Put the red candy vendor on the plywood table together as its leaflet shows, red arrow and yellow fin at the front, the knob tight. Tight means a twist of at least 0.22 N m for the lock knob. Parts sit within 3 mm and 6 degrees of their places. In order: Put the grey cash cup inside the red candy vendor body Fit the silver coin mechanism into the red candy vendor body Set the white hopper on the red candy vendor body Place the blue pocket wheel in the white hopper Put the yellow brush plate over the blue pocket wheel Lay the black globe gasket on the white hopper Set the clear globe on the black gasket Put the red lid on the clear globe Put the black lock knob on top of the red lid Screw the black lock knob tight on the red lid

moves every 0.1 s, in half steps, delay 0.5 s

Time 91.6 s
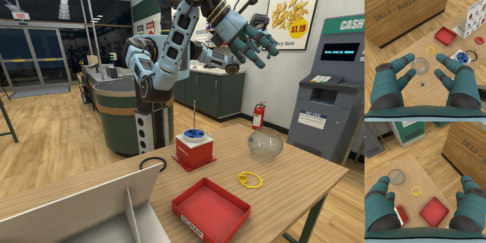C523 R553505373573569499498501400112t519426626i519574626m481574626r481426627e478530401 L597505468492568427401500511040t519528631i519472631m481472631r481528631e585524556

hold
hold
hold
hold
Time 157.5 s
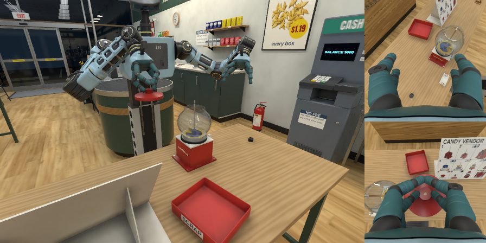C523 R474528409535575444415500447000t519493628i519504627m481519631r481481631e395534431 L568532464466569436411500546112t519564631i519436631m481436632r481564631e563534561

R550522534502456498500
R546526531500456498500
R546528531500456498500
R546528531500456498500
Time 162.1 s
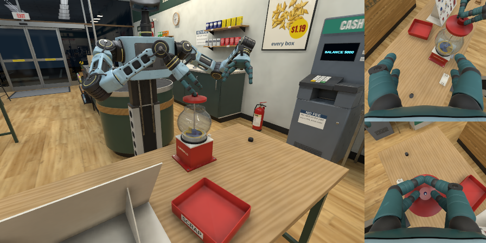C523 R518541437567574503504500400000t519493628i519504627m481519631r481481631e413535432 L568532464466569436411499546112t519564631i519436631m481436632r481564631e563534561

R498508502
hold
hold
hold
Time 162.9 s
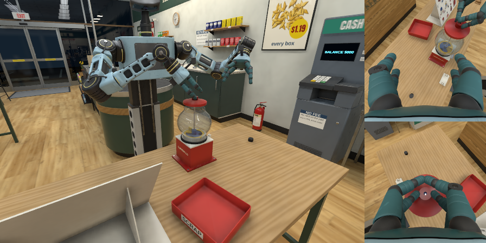C523 R518544437567574503504500400000t519493628i519504627m481519631r481481631e412536433 L568532464466569436411499546112t519564631i519436631m481436632r481564631e563534561

R498516502
R498514502
hold
hold
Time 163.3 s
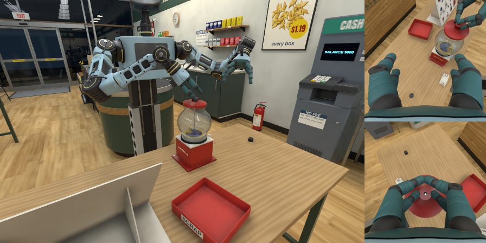C523 R518546437567574503504500400000t519493628i519504627m481519631r481481631e412537433 L568532464466569436411500546112t519564631i519436631m481436632r481564631e563534561

hold
hold
hold
hold
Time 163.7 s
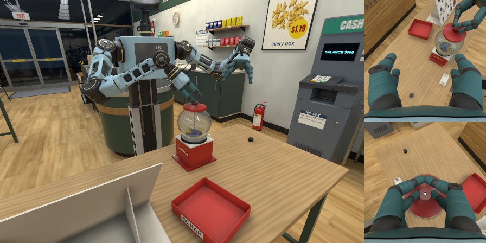C523 R518550437567574503504500400000t519493628i519504627m481519631r481481631e411539434 L568532464466569436411500546112t519564631i519436631m481436632r481564631e563534561

R500498502
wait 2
Rt500505498i500491495m500476490r500523490
Rt500495501i500503500m500488495r500511495
Rt500481503i500519503m500505499r500495499
Rt500478503i500526504m500512500r500488500
Rt500482502m500513500r500487500
hold
Rm500504500r500496500
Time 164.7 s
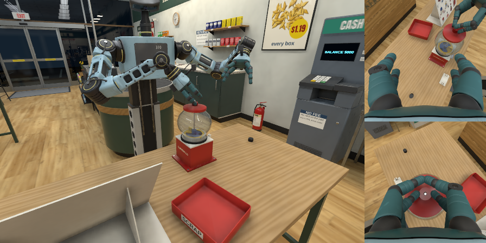C523 R518551437567574503504500400000t519493628i519505627m481519631r481481631e411539434 L567532464466569436411500546112t519564631i519436631m481436632r481564631e563534561

hold
Rm500499500
Rr500501500
hold
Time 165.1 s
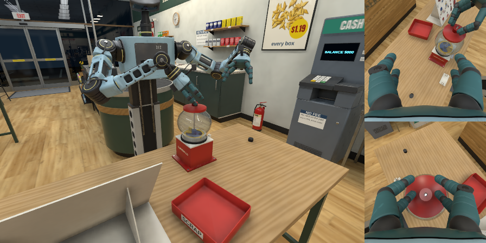C523 R518550438567574503504500400041t519471631i519528631m481530631r481470631e411539434 L568532464466569436411499546112t519564631i519436631m481436632r481564631e563534561

hold
R487480501 L505516507500492500500t500489500i500510500m500510500r500490500
R476458499e489480485 L513538513500484500500t500487500i500512500m500511500r500489500
R459434499 L526564522502474498500t500488500i500511500m500510500r500489500
R446424496 L533580528502466498500t500488500i500510499m500510499r500490499
R429426486 L538592531502460498500t500488500i500511499m500510499r500490499e464530557
R416438472500498498500 L539596534503458497500t500488500i500511500m500510500r500489500e459532552
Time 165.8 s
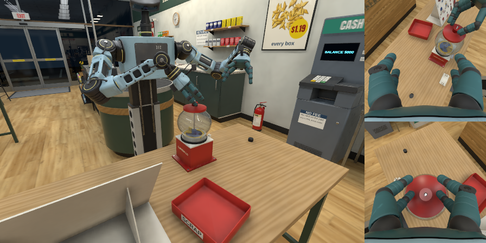C523 R518550438567574503504500400046t519469631i519531631m481531631r481469631e411539434 L568532464466569436411500546111t519564631i519436631m481436632r481564631e563534561

R409460450 L539598534505458497500t500490500i500512500m500511500r500488500e459532546
R407480433501500496500 L540598532504458499500t500495500i500505500m500511500r500489500e458530540
R407496423501500496500 L540598532504458499500t500496500i500505500m500504500r500495500e458530531
R408500419501500496500 L540598532504458499500t500498500i500505500m500505500r500496500
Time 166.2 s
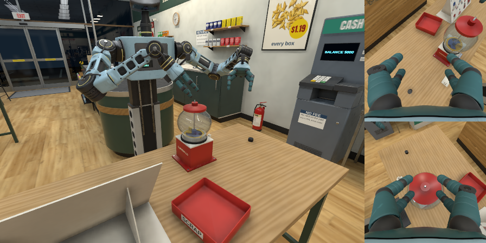C523 R511539437567574502504500400046t519469631i519531631m481531631r481469631e407535431 L573545467478569431405499530080t519547631i519451631m481450632r481550631e560537569

R408502419 L540598532504458499500t500497500i500505500m500504500r500496500
R408502419501500496500 L542598532504456499500t500492498i500513498m500513498r500487498
R408502417 L542598532504456499500t500501500i500501500m500501500r500499500
R408502417499500496500 L542598532504458499500t500503500e459538493
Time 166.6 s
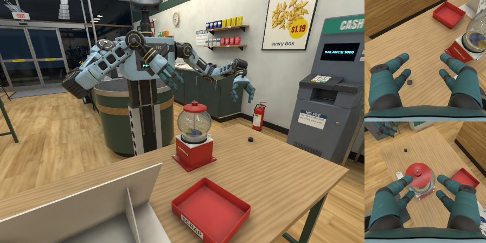C523 R495532428569572503504500400046t519469631i519531631m481531631r481469631e394532430 L582563473496570429400499504058t519536631i519461631m481462631r481537631e552543578

R410502420499500496500 L540596530504458501500t500504501
R415502425 L538592529504460501500
R429502441500500498500 L530574523502468500500
R450500458 L521554517502476498500
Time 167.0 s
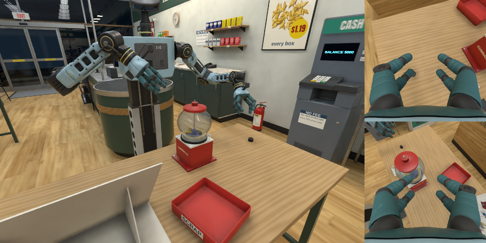C523 R478532413571570503504501400046t519469631i519531631m481531631r481469631e378529434 L590581479515572432402499478044t519530630i519470630m481470631r481529631e545548582

R471500475 L512530509502486498500
R486500489500500500500 L505514505
L503504503500496500500
R498500502
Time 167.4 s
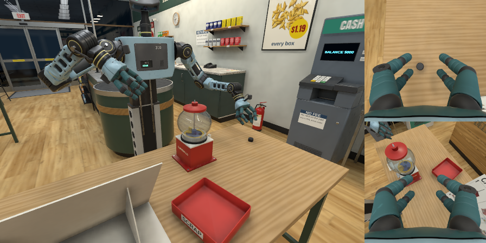C523 R461532397573568504504500400046t519469631i519531631m481531631r481469631e366525438 L599600485531574440412499453052t519534631i519466631m481466631r481533631e537555580

hold
hold
L504518493t500499500i500501500m500501500r500499500
L510540482t500495499i500507499m500507499r500493499
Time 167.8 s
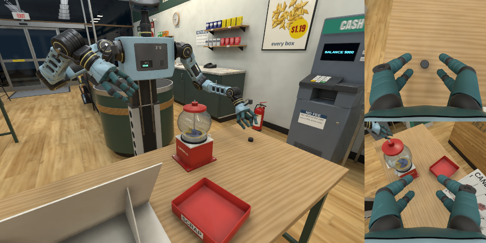C523 R458532394573568504505501400046t519469631i519531631m481531631r481469631e365525439 L600604486535574443415500447052t519534631i519466631m481466631r481534631e535557579

L516560475t500499500i500501500m500501500r500499500
L518570473t500499500m500501500e504514446
L515564479t500501500i500498500r500502500
L510550484m500499500
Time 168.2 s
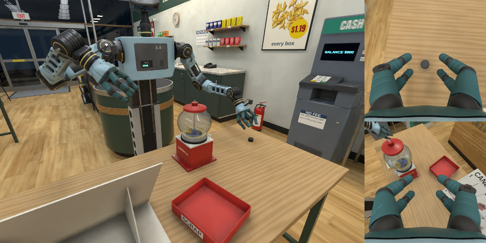C523 R458532394573568504504501400046t519469631i519531631m481531631r481469631e365525439 L601604486536574443415500447052t519534631i519466631m481466631r481534631e535557578

L504530493
L500514498
hold
hold
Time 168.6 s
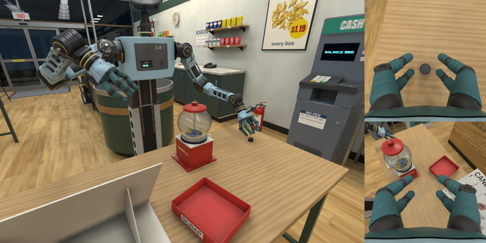C523 R458533394573568504504501400046t519469631i519531631m481531631r481469631e365525439 L604615481535574443415500447047t519532631i519468631m481469631r481532631e536559572

hold
L500502500t500488500i500512500m500512500r500488500
hold
L498502502t500488500i500512500m500512500r500488500
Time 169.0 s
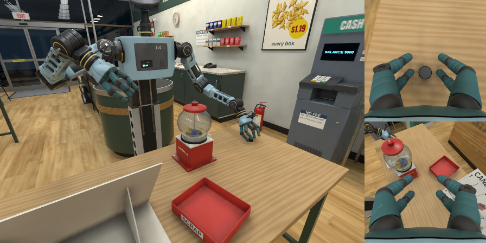C523 R458532394573568504504501400046t519469631i519531631m481531631r481469631e365524439 L605620480536574443415500447048t519532631i519468631m481468631r481532631e536560567

Lt500490500i500512500m500511500r500488500
Lt500499499i500503499m500504498r500497499
L500500502t500497498i500507497m500511496r500490496
Lt500492496i500514494m500520492r500481492
L500502500t500489495i500517492m500524490r500477490
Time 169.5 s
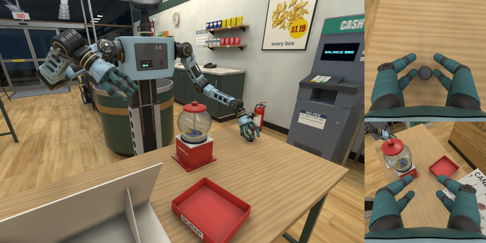C523 R458532394573568504504501400046t519469631i519531631m481531631r481469631e365524439 L605621479536574443415500447029t519522631i519477631m481477631r481523631e536560566

Lm500523490
Li500506497
Lt500498499
hold
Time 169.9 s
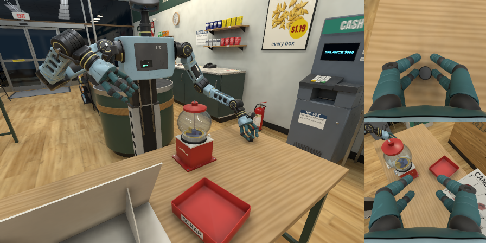C523 R457532394573568504504501400046t519469631i519531631m481531631r481469631e365524439 L605621479536574443415500447015t519516630i519485629m481480631r481520631e536560566

hold
L500478502
L496454501
L481426492500502500500
L465410484500504500500e496498519
L452400477500506500500e494500515
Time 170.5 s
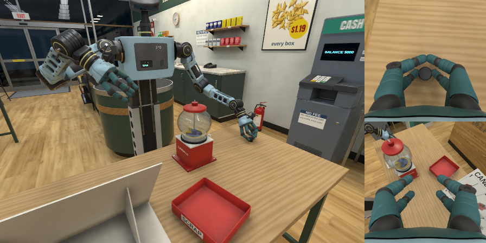C523 R457533394573568504504501400046t519469631i519531631m481531631r481469631e365524439 L605621479536574443415500447000t519509626i519496625m481480631r481520631e536560566

L445396473500508500500e498500510
L441396472500508500500e503498505
L441396470500508500500e507496497
L441396470500506500500e510496490
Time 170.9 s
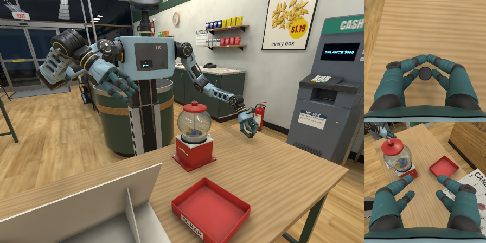C523 R458532394573568504504501400046t519469631i519531631m481531631r481469631e365524439 L603612478535574443415500447000t519509626i519496625m481480631r481520631e537559569

L439396470500508500500e514496483
L435398469500508500500
L433400468500508502500
L430402465498508502500
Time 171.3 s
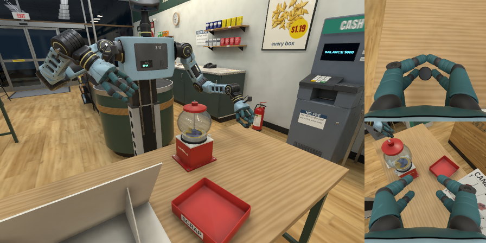C523 R457533394573568504504501400046t519469631i519531631m481531631r481469631e365525439 L593594474533574442413500451000t519509626i519496625m481480631r481520631e536559571

L428406465498508502500e520498447
L425410462500508500500e517498436
L419412461500508500500e530486433
L415414458500508500500e549466437
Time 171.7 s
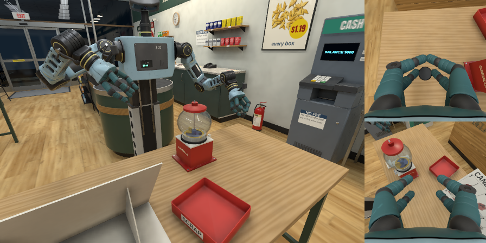C523 R458532394573568504504501400046t519469631i519531631m481531631r481469631e365525439 L582575468531574441411501454000t519509626i519496625m481480631r481520631e538558569

L413420458500508502500e563448439
L411426457500508502500e564438435
L407434456500508502500e554436426
L402446455500508502500e541436419
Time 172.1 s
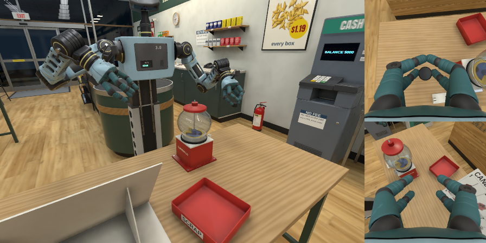C523 R458532394573568504504501400046t519469631i519531631m481531631r481469631e365525439 L568558461528574439409501458000t519509626i519496625m481480631r481520631e541558561

L396458452500508502500e529438416
L393472449500508502500e519440416
L391482448500508502500e508440413
L391490448500510502500e499440416
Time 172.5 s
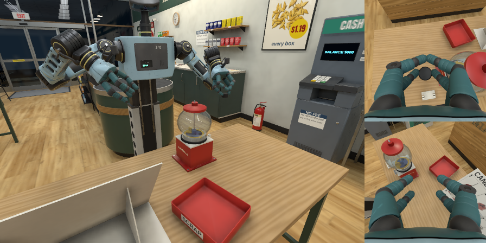C523 R458533394573568504504501400046t519469631i519531631m481531631r481469631e365524439 L552544453526574438407501462000t519509626i519496625m481480631r481520631e551550549

L398498452e493440423
L428514467500506502500e497454450
L459526482e499478479
L484524496
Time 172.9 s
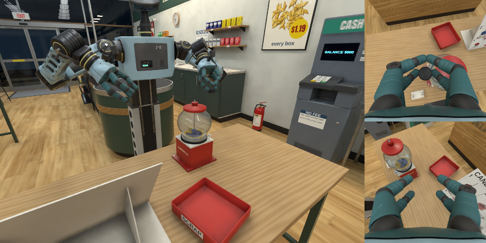C523 R457533394573568504504501400046t519469631i519531631m481531631r481469631e365524439 L533538444523574437406501466000t519509626i519496625m481480631r481520631e557539534

L496514501
hold
hold
hold
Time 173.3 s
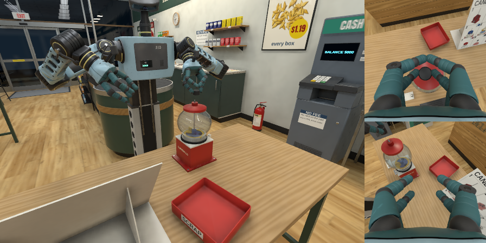C523 R457533393573568504504501400046t519469631i519531631m481531631r481469631e365525439 L516539435521575437405501469000t519509626i519496625m481480631r481520631e556528519

hold
hold
hold
hold
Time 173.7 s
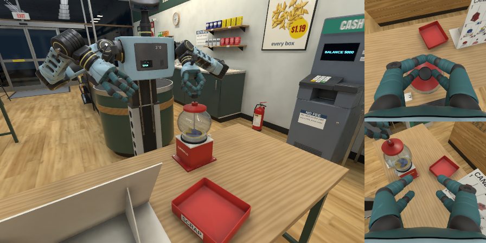C523 R457532394573568504504501400046t519469631i519531631m481531631r481469631e365524439 L516541435520575436405500470000t519509626i519496625m481480631r481520631e556528519

hold
L501500504
hold
hold
hold
L502498502
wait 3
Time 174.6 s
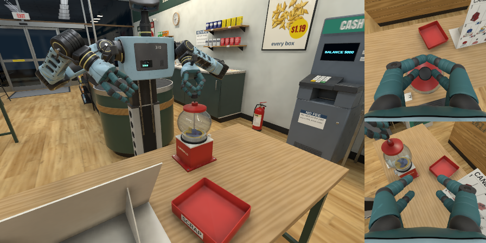C523 R457533393573568504504501400046t519469631i519531631m481531631r481469631e365524439 L516541435520575436405500470000t519509626i519496625m481480631r481520631e556528520

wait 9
L502504502498500500500
L504508501
L504510501
L504510501
L502510502
L500510502
L500510502
L502510502
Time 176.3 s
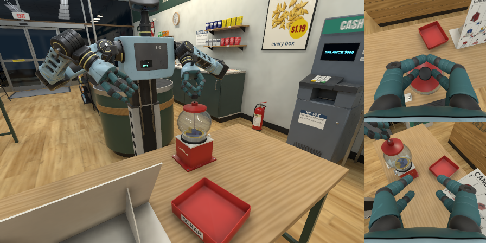C523 R457533393573568504504501400046t519469631i519531631m481531631r481469631e365524439 L516542435520574436405500470000t519509626i519496625m481480631r481520631e556529520

L501510504
L501508504
hold
L502498502
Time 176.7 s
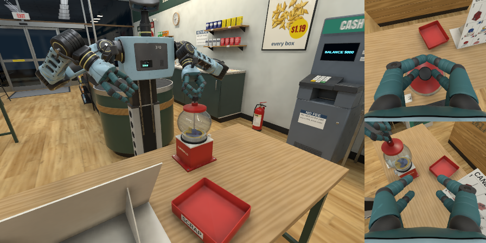C523 R457533393573568504504501400046t519469631i519531631m481531631r481469631e365524439 L516544434520574436405500470000t519509626i519496625m481481631r481520631e556529521

hold
hold
hold
hold
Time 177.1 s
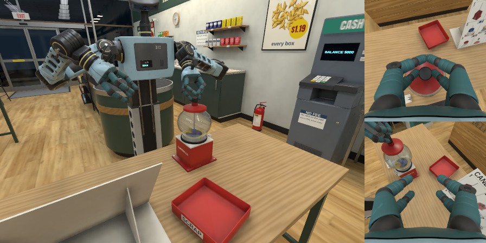C523 R457532394573568504504501400046t519469631i519531631m481531631r481469631e365524439 L516546434520574436405500470000t519509626i519496625m481481631r481520631e556530521

hold
Lt500499500i500503499m500521491r500479491
Lt500505502i500495502m500513495r500487495
Lt500514504i500483505m500499499r500500499
Lt500518504i500477506m500492501r500507501
Lm500491501r500508501
Lm500492501r500508501
L501500504m500496500r500503500
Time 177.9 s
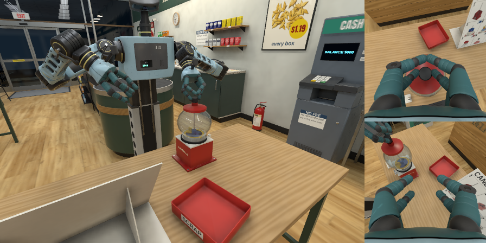C523 R457533393573568504504501400046t519469631i519531631m481531631r481469631e365524439 L516546434520574436405500470000t519509626i519496625m481481631r481520631e556530521

Lm500499500
hold
Li500499500
hold
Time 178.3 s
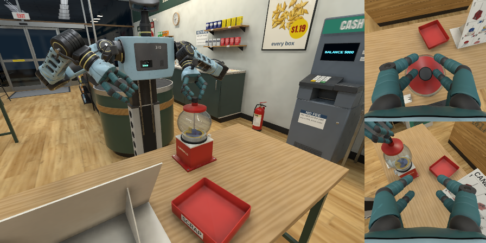C523 R457533393573568504504501400046t519469631i519531631m481531631r481469631e365524439 L516546434520574436405500470033t519526631i519477631m481475631r481525631e556530521

hold
L502500500519500506500
L501502496538500513500
L501502494552500516500
L502504492556502517500
L501504494556502517500e474456445
